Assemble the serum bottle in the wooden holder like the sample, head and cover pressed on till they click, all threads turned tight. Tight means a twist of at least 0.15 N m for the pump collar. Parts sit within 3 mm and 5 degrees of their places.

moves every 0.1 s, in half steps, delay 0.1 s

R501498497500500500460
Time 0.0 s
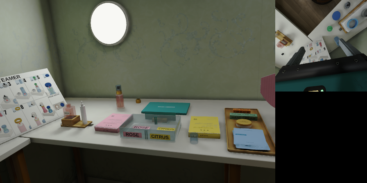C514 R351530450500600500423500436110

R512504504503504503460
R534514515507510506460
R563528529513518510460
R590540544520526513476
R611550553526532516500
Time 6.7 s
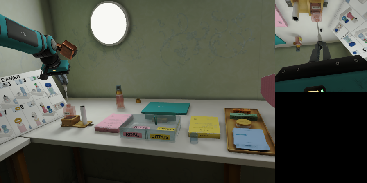C514 R410547510504578563400500507011

hold
R501518497
R502540499
R500566500
R499582498
R499582498
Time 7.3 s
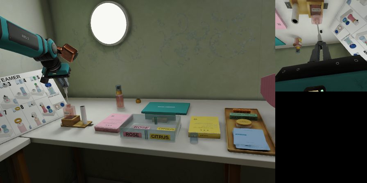C514 R410553510504578563400500507011

R500574496
R500562496
R500554496
R499542498
R499532498
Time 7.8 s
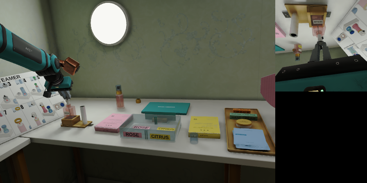C514 R410567510504578563400500507011

R499518498
R500508496500500500529
hold
hold
hold
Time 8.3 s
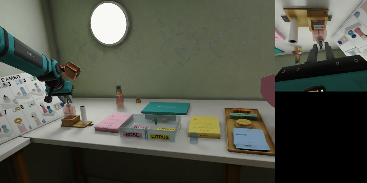C514 R410571510504578563400500507040

hold
hold
R500470494500500500514
R503444490
R517414495500498500500
R538402509
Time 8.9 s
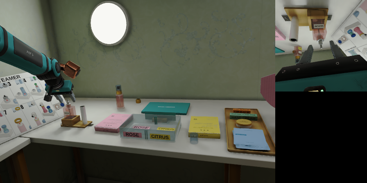C514 R411567510504578562400500507054

R570420537503494501500
R595444561503494501500
R615470579504492500500
R624482586504492499500
R627484587504492499500
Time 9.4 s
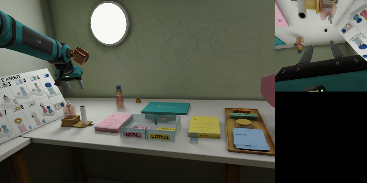C514 R426555519501577563400499503054

R627484587504492499500
R628486589504492499500
R626486590504492500500
R626488590504492500500
R626488590504492500500
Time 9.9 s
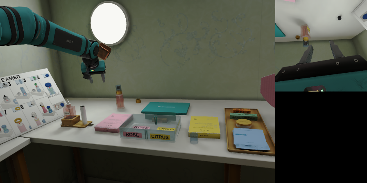C514 R451552537498576565400500497054

R627490587504492500500
R627494587504490499500
R625506588504490500500
R622522585504490500500
R616546581504490500500
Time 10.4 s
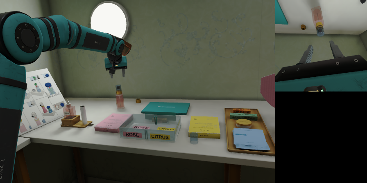C514 R475552555493575566400500491054

R604570573506488500500
R586596560506488500500
R569616548504488500500
R547622531504490500500
R529616519504492500500
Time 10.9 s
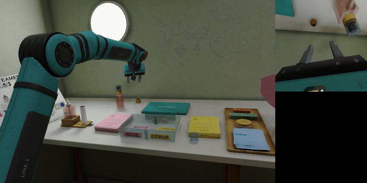C514 R494569568488573567402500483054

R514596509
R507572502502496499500
R502542499
hold
hold
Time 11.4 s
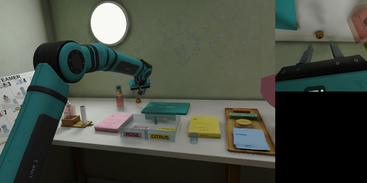C514 R496585570486572568402500479054

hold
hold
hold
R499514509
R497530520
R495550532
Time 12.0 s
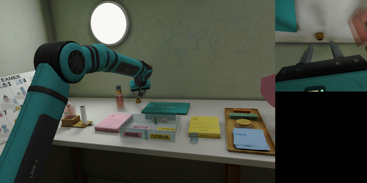C514 R496587571486572567402500479054

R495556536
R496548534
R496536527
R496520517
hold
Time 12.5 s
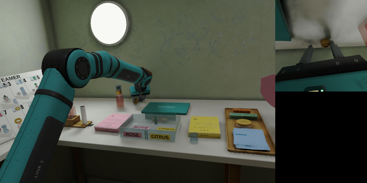C514 R495597577486573567402500479054

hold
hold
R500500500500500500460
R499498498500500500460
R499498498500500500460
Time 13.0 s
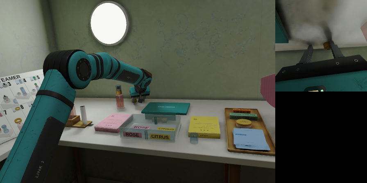C514 R495598578485572567402500479039

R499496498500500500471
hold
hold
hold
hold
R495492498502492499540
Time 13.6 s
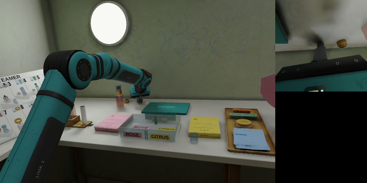C514 R495598578485573567402500479000

R490486497502482499540
R483480496503468501540
R479474495503458503535
R476472494505452502500
R474470495505450502500
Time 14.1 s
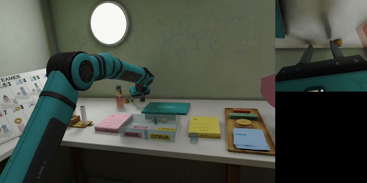C514 R492595578472571564408500460054

R474470493505448502500
R474472493503448503500
R475470491504448505500
R475472491504450505500
R477474492504452505500
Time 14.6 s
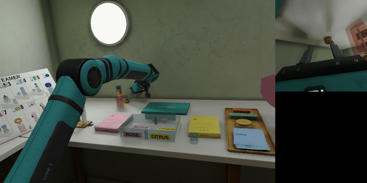C514 R487590577450569552427500431054

R477476492503458503500
R483480494501466504500
R487482494501476502500
R493488494501484502500
hold
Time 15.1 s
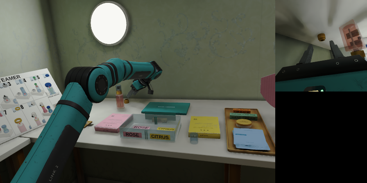C514 R484587576439568541444500417054

hold
hold
hold
R489512504
R477528513
R465546520
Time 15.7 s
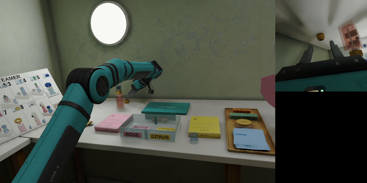C514 R483587576438568540446500416054

R459552523
R463546521
R472534515
R482518509
hold
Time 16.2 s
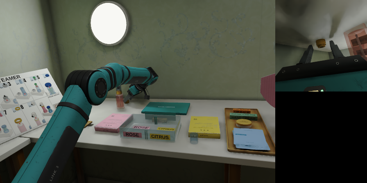C514 R477597581438568540446500416054

hold
hold
R499496498500500500460
R499496498500500500460
R499496498500500500460
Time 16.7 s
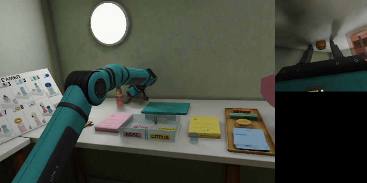C514 R476598581438568540446500416035

R499496496500500500470
hold
hold
R499496498
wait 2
R501472497500506500500
R502444499500510500500
R499404498500518500500
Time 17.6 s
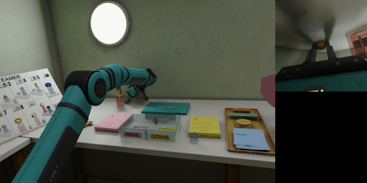C514 R476596581439568541445499417030

R496376495502524499500
R488362485502532499500
R479356474502536499500
R464364458500538500500
R450376444500538500500
